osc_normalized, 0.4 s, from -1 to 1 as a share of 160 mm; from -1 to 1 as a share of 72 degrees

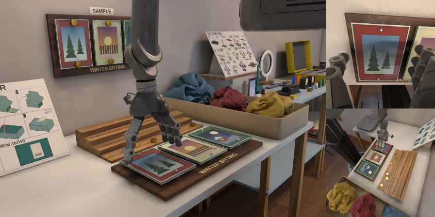R 448 21 81, -3 -4 -100, -27 -96 4, 150, tips 0 -87 176, 30 86 178, 0 86 178, -30 85 178. Camera 16 666 401, 50 -83 -25, -86 -51 -3

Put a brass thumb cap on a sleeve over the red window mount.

[0.000, -0.003, 0.012, 0.000, 0.000, 0.000, -0.96, 0.000, 0.000, 0.000, 0.000, 0.000, 0.000, 0.000, 0.000, 0.000, 0.000, 0.000, 0.000]
